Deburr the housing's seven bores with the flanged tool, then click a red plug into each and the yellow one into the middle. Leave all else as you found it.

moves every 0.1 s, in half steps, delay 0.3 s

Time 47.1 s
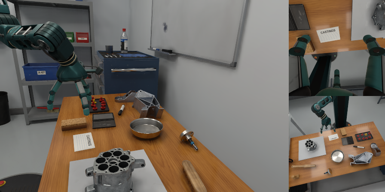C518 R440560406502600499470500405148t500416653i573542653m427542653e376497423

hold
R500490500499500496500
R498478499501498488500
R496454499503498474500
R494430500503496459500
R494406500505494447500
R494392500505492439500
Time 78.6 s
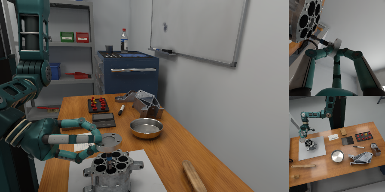C518 R473558344600500505500400500005t500479653i505503648m495503651e407533407

R502502528
R511500526
R521498521
R527498514
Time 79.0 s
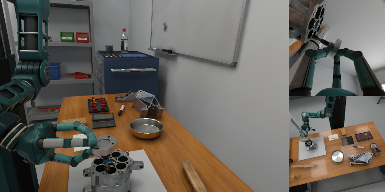C518 R471559345600499505499400500005t500479653i505503647m495503651e407534408

R529498502
R527500493
R522500483
R515500477
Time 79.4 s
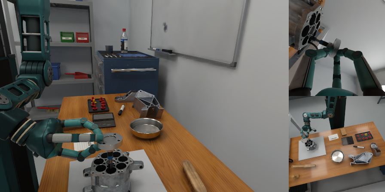C518 R474559349600500505499400501005t500479653i505503647m495503651e407534411

R506502473
R498502470
R489504474
R481504480
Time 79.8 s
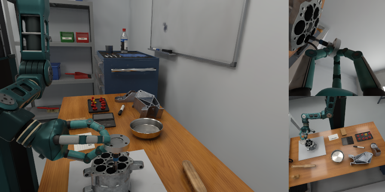C518 R478558346600500505500400500005t500480652i505503648m495503651e409534408

R474504488
R472504496
R474504505
R477504514
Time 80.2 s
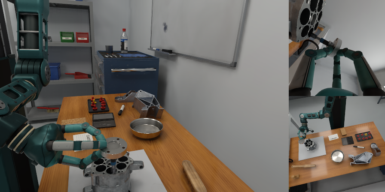C518 R476559342600500506500400499005t500479652i505503648m495503651e409532403

R485502523
R491500524
R496500505
R500500485
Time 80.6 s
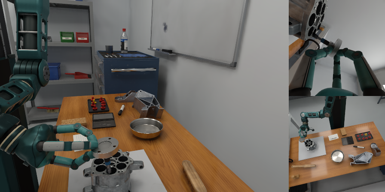C518 R471560343600499505499400499005t500479653i505503647m495503651e407533405

R507500475
R514498475
R522498481
R528498491
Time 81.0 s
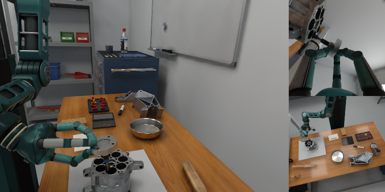C518 R471559344600499505499400500005t500479653i505503647m495503651e407533406

R529496502
R526498512
R519500520
R512500524
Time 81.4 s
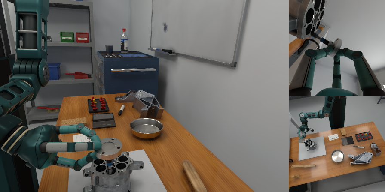C518 R475559341600499506500400499005t500479653i505503648m496503651e408532402

R504502528
R495502530
R486504525
R478504519
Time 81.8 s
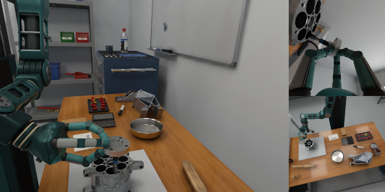C518 R478558344600500505500400500005t500480652i505503648m495503651e409533406

R474506509
R473506500
R474506490
R478504483
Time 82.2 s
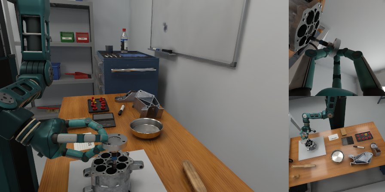C518 R476559349600500505500400501005t500479652i505503648m495503651e407534411

R486502475
R497500476
R510494486
R520486502
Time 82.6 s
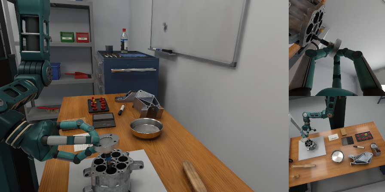C518 R471559347600499505499400501005t500479653i505503647m495503651e407534409

R530480513
R532478520
R533484524
R531492523
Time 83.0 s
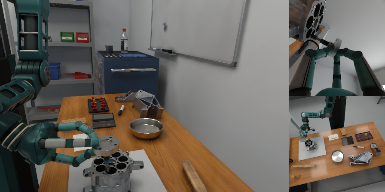C518 R473558344600500505500400500005t500479653i505503647m495503651e407533406

R519498514
R507498504
R500498500
hold
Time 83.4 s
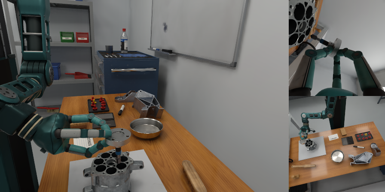C518 R479555349600500505500400500005t500479653i505503647m495503651e408534410

R498502501
R493512502
R484522504
R479522507499500498500
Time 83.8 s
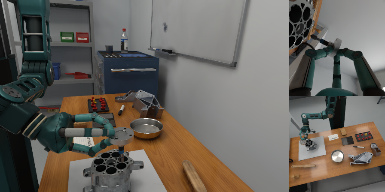C518 R480555349600500505500400500005t500479653i505503647m495503651e408534411

R478514504
R488506492500500500500
R497504480
R507502475
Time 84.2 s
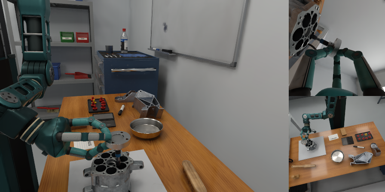C518 R478559350600499505499400500005t500479653i505503647m495503651e408534412

R515498475
R522496483
R526496491
R527498501
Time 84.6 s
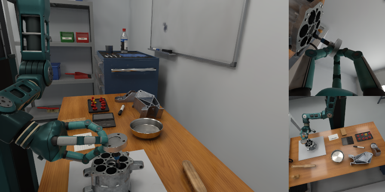C518 R477559347600499505499400500005t500479653i505503647m496503651e408534408

R526498512
R519500520
R513500527
R504502528
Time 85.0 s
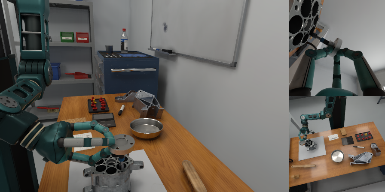C518 R482559345600499506499400500005t500479652i505503648m496503651e410533406

R495504530
R486504525
R478504519
R474506509
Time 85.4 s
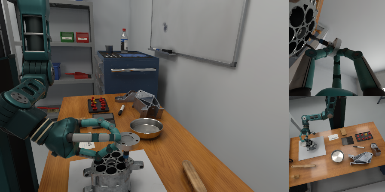C518 R484558350600500505500400500005t500480652i505503648m495503651e409534410

R473506500
R476506491
R478504483
R486502477
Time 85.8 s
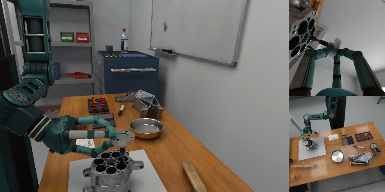C518 R480559353600499505499400501005t500479652i505503648m495503651e408535414

R495500476
R498502493
R498500514
R505500524
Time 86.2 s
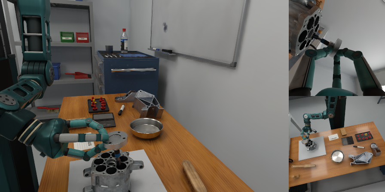C518 R476560350600499505499400501005t500479653i505503647m495503651e407534412

R513498527
R521498521
R525498514
R529498502
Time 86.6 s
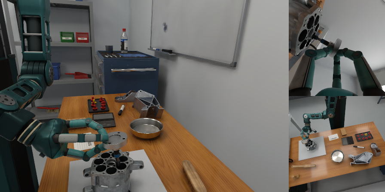C518 R477559351600499505499400501005t500479653i505503647m495503651e407535413

R527500493
R522500483
R515500477
R508502473
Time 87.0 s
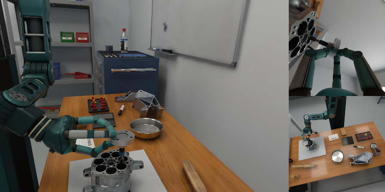C518 R481559353600499505499400501005t500479652i505503647m495503651e408535414

R498502470
R489504474
R481504480
R474504488t500529484
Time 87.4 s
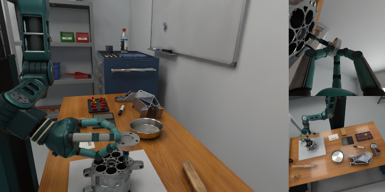C518 R484559349600500506500400500005t500480652i505503648m495503651e410534409

R472504496
R474504505
R477502514
R484502520
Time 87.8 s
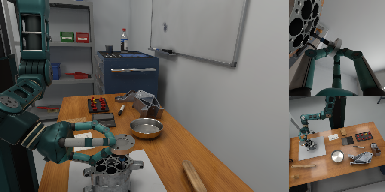C518 R481559346600499506499400499005t500479653i505503648m496503651e409533406

R493500523
R508494515
R520486504
R521480506
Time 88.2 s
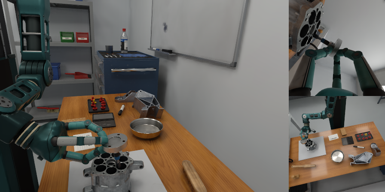C518 R476560348600499505499400500005t500479653i505503647m495503651e408534410

R516478517
R509484532
R504492537
R501496525
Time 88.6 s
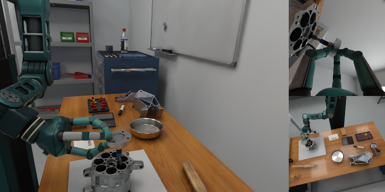C518 R479557350600499505499400500005t500479653i505503647m495503651e408534412

hold
hold
hold
R493512496
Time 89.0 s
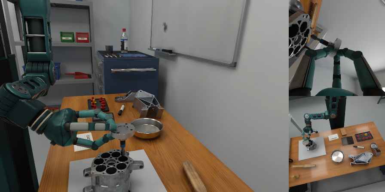C518 R480555356600500505500400500005t500479653i505503647m495503651e407535418

R485524494
R479524492
R479514494
R486506506
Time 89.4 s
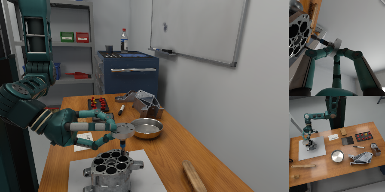C518 R480556356600500505500400500005t500479653i505503647m495503651e407535417

R494502519
R505500526
R513500527
R521498521
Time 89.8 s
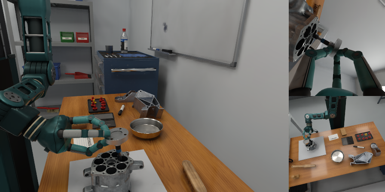C518 R476559355600499505499400500005t500479653i505503647m495503651e407535417

R525498514
R527498501
R528498491
R523500484502498501500
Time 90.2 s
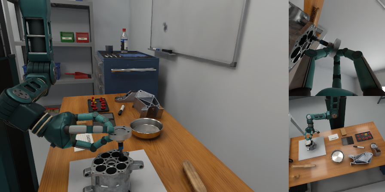C518 R479559360600499505499400501005t500479653i505503647m495503651e406536421

R515500477
R506502473
R498502470
R489504474
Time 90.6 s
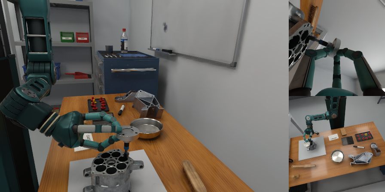C518 R484559359600500505500400501005t500480652i505503648m495503651e407536419

R481504480
R474504488
R472504496
R473504507
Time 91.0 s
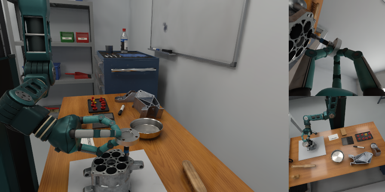C518 R483559354600500506500400499005t500479653i505503648m495503651e409535413

R477504514
R486502521t500530483
R491502522
R496500505
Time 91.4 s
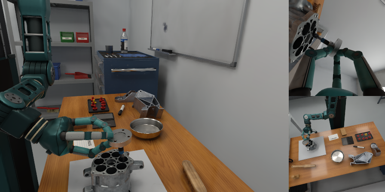C518 R478560353600499506499400499005t500479653i505503647m496503651e407535414

R500500485
R507500475
R515498475
R522496483
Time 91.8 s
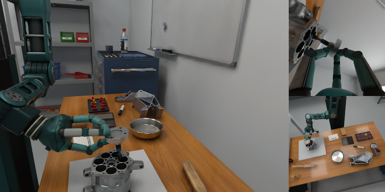C518 R476560357600499506499400500005t500479653i505503647m495503651e407535418

R528498491
R529498502
R526498512
R519500520
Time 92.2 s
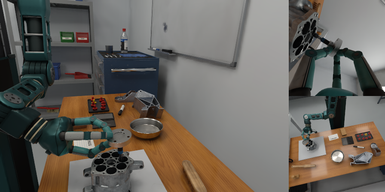C518 R479559353600499506499400499005t500479653i505503647m496503651e408535413

R514500525
R504502528
R495504530t500529484
R486504525
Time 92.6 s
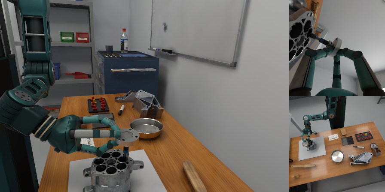C518 R484559354600500506500400500005t500480653i505503648m495503651e409535414

R480504519
R474506511
R472506502
R474506490t500529483
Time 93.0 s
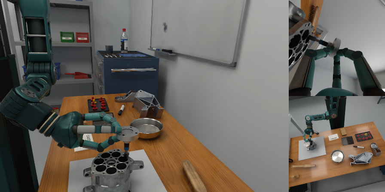C518 R483559359600500505500400501005t500480653i505503648m495503651e407536419

R478504483
R488502476
R499500475
R510494486
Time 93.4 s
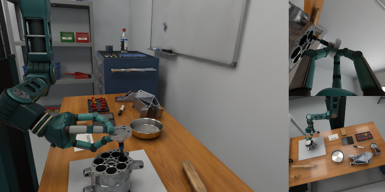C518 R478559359600499505499400501005t500479653i505503647m495503651e406536420

R518486503
R511480514
R498478520
R482484526
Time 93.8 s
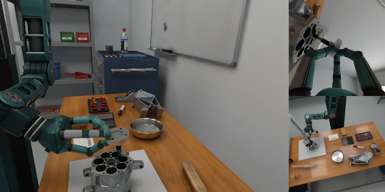C518 R477559355600499506499400500005t500479653i505503647m496503651e407535416

R476492526
R483498516
R494498505
hold
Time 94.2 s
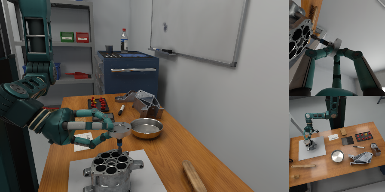C518 R477556359600500506500400500005t500479653i505503647m495503651e406536420

hold
R491512502
R484524504
R479524507500502500500
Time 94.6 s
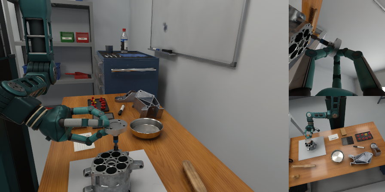C518 R475555361600500506500400500005t500479653i505503647m495503651e406536423

R480514505
R487506494
R495502480
R505500474
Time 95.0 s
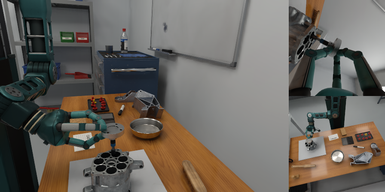C518 R473559361600500505500400500005t500479653i505503647m495503651e405536424

R515498475
R524498482
R528498491
R527498501
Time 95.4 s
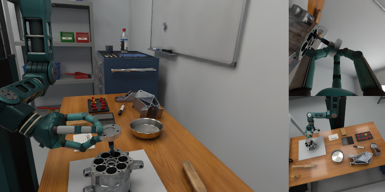C518 R472559359600499505499400500005t500479653i505503647m496503651e406536421

R526498512
R520500518
R514500525
R504502528
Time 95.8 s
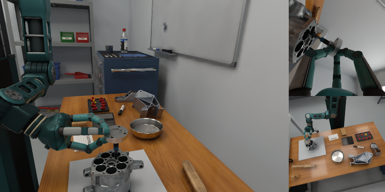C518 R477559357600499505499400500005t500479653i505503648m496503651e406536418

R495504530
R486504525
R480504519
R474506511
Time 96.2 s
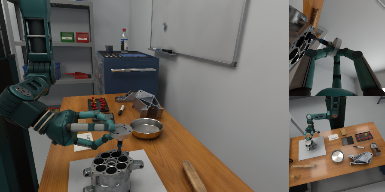C518 R479559361600500505500400500005t500480652i505503648m495503651e406536423

R472506502
R476506491
R480504484
R486502475
